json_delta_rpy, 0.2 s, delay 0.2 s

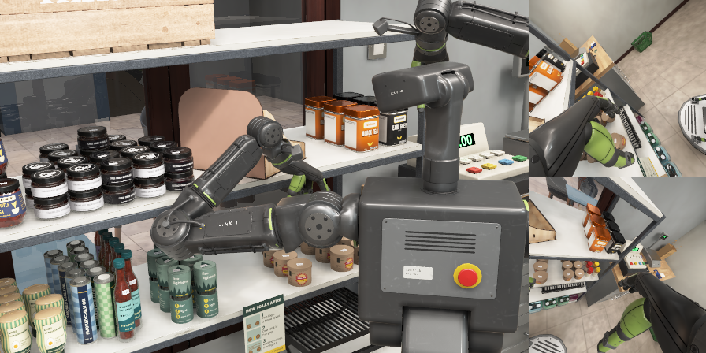R 293 41 525, 0 0 -100, 100 0 0, 96, tips 15 -12 123, 21 106 124, 4 106 125, -13 107 122, -28 104 102. L 268 292 271, -1 2 -100, -69 72 2, 75, tips 15 -2 125, 23 -92 126, 7 -92 125, -10 -40 66, -21 -39 60. Camera -1145 56 794, 93 22 -29, 22 -97 -3

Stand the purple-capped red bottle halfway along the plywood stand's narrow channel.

{"right": {"position": {"x": -0.1, "y": -0.3, "z": 0.0}}, "left": {"position": {"x": -21.3, "y": 30.1, "z": -29.3}, "rotation": {"roll": -2.3, "pitch": -5.2, "yaw": 1.0}}}
